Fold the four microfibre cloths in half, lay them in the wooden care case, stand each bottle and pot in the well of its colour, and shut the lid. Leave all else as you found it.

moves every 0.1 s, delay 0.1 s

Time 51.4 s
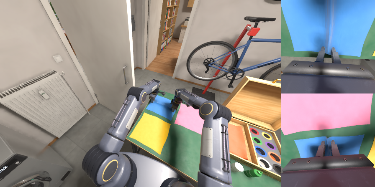C545 R580682377499600500448500415015e585586307 L535682404500600500449500414017e498593341 E520545

R499501498500500499497 L500502500500501500497
hold
R500501499500500500497 L500502499500500499497
hold
R500501499500500500497 L500502499500500500497
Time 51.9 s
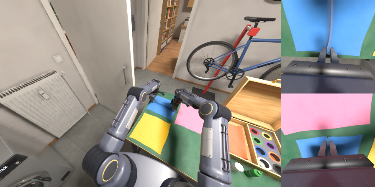C545 R580682377500600500448500415010e585586307 L535681404500600500448500414013e498593341 E520545

hold
R500501499500500500497 L500502500501500500497
hold
L500501499500500499497
hold
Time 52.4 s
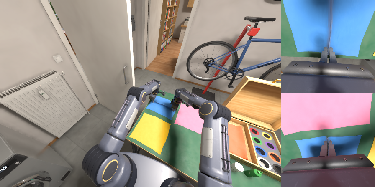C545 R580682377500600500448500415003e585586307 L535682404500600500448500414002e498593341 E520545

hold
R500501499500500500508
hold
L499501499500500500508
hold
hold
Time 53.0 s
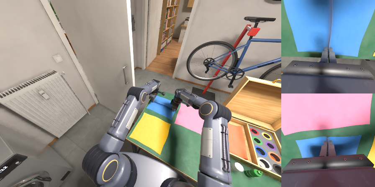C545 R580682377500600500448500415003e585586307 L535682404500600500448500414003e498593341 E520545

hold
hold
R500493499501500500507 L500493499500500500507
R500484499 L500484499
R499473499e502489495 L499473498
R499468498e501487494 L499468498
